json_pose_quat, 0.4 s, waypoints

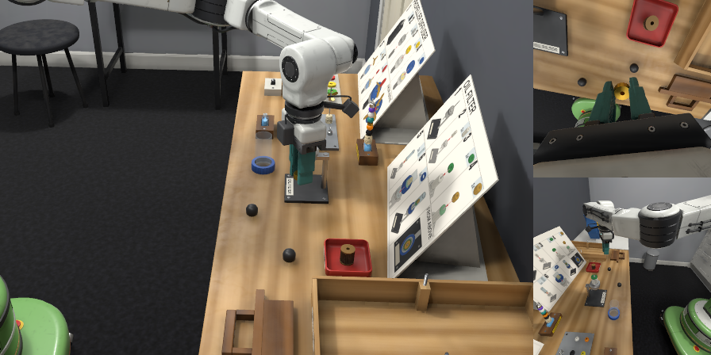R 823 -232 982, 0 0 -100, 26 -97 0, 24. Base. Camera 626 -1234 1652, 11 82 -56, 99 -12 1
{"arm": {"position": [0.823, -0.232, 0.982], "rotation": [0.001, 0.991, 0.130, 0.002], "gripper": 0.024}, "base": [0.000, 0.000, 0.000]}

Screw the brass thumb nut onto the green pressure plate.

{"arm": {"position": [0.862, -0.084, 1.004], "rotation": [-0.001, 0.960, 0.279, 0.001], "gripper": 0.019}}
